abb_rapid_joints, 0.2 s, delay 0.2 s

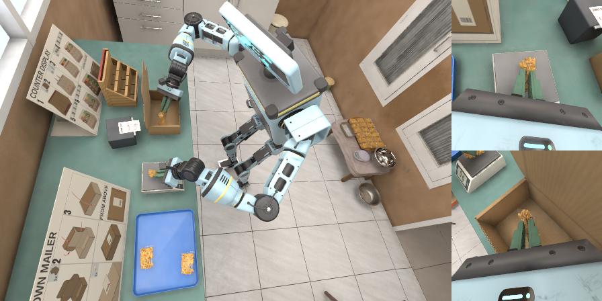R joints 107 62 -88 123 -117 44 25, 526 -176 77, 51 49 -71, 70 -71 1, 8. L joints 91 40 -64 99 -125 56 20, 644 138 62, 58 -41 -71, -57 -82 0, 8. Torso joints 379. Base. Camera 674 515 987, -34 -37 -87, -90 40 18
T_ROB_R: MoveAbsJ [107.0,61.8,-88.3,123.0,-117.5,43.8,25.1], vmax, fine, tool0;
T_ROB_R: g_MoveTo 8.0;
T_ROB_L: MoveAbsJ [90.5,40.3,-64.5,98.8,-124.7,55.9,20.4], vmax, fine, tool0;
T_ROB_L: g_MoveTo 7.8;
Set_torso [379.4];
Set_base [0.0,0.0,0.0];

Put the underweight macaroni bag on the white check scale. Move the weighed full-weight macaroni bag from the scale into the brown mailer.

T_ROB_R: MoveAbsJ [102.8,59.0,-88.9,119.8,-122.6,41.5,26.5], vmax, fine, tool0;
T_ROB_R: g_MoveTo 8.2;
T_ROB_L: MoveAbsJ [90.5,40.3,-64.4,98.7,-124.7,56.0,20.3], vmax, fine, tool0;
T_ROB_L: g_MoveTo 8.2;
Set_base [0.0,0.2,0.0];
